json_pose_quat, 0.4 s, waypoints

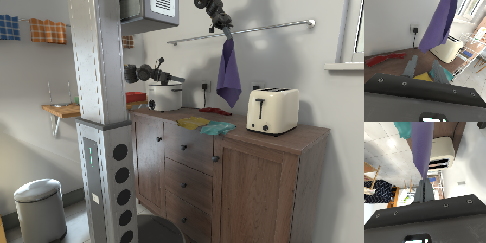R 516 -179 1243, -15 -57 -81, 99 -10 -12, 2. L 386 30 1032, 66 -72 -21, -74 -68 0, 40. Base. Camera -528 -755 1080, 74 64 -23, 65 -76 -1
{"right": {"position": [0.516, -0.179, 1.243], "rotation": [0.162, 0.693, 0.651, -0.264], "gripper": 0.002}, "left": {"position": [0.386, 0.030, 1.032], "rotation": [0.255, 0.711, -0.312, 0.576], "gripper": 0.040}, "base": [0.000, 0.000, 0.000]}

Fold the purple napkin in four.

{"right": {"position": [0.500, -0.182, 1.238], "rotation": [0.100, 0.679, 0.665, -0.294], "gripper": 0.000}, "left": {"position": [0.386, 0.031, 1.033], "rotation": [0.257, 0.711, -0.318, 0.573]}}
